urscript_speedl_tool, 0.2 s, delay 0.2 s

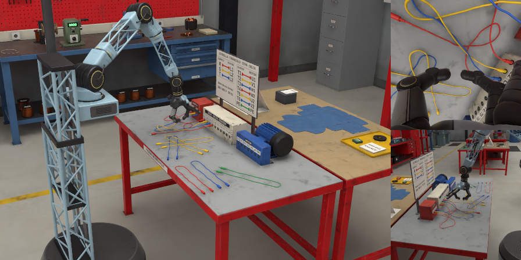R -85 1127 2937, 12 99 11, 74 -16 66, 20, tips 0 -23 158, 30 125 157, 0 20 160, -30 124 157. Camera 1222, 0 38 93, 100 0 0

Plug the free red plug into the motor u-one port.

speedl(in_tool([0.046, -0.124, -0.017, 0.09, -0.18, 1.46]), a=5)
rq_move(221)
set_thumb([0.000, 0.000, 0.000])
set_index([0.000, 0.000, 0.000])
set_middle([0.000, 0.000, 0.000])
set_ring([0.000, 0.000, 0.000])
